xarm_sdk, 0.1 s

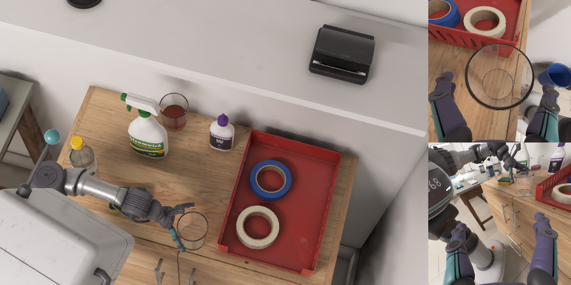R 302 -108 125, -20 93 -30, 98 17 -13, 83, tips 0 -50 96, 8 49 97, -8 49 97. L 348 190 81, 56 -41 -72, -59 -81 0, 83, tips 0 60 90, 8 -59 90, -8 -59 90. Camera 73 -366 1791, 23 38 -89, 88 -48 2
right.set_servo_cartesian([301.6, -107.8, 125.4, -157.4, -71.0, 78.3])
right.set_gripper_position(850)
right.move_thumb(0.0, -49.8, 96.1)
right.move_index(7.6, 49.0, 96.9)
right.move_middle(-7.6, 49.0, 96.9)
left.set_servo_cartesian([348.0, 190.4, 80.7, -179.9, -44.0, -36.1])
left.set_gripper_position(850)
left.move_thumb(0.0, 60.0, 90.0)
left.move_index(7.6, -59.4, 90.4)
left.move_middle(-7.6, -59.4, 90.4)

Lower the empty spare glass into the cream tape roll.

right.set_servo_cartesian([301.6, -107.8, 126.4, -157.6, -71.0, 78.5])
left.set_servo_cartesian([353.9, 186.3, 73.9, -179.8, -44.1, -36.1])
left.move_thumb(0.0, 53.8, 94.1)
left.move_index(7.6, -55.9, 93.4)
left.move_middle(-7.6, -55.9, 93.4)
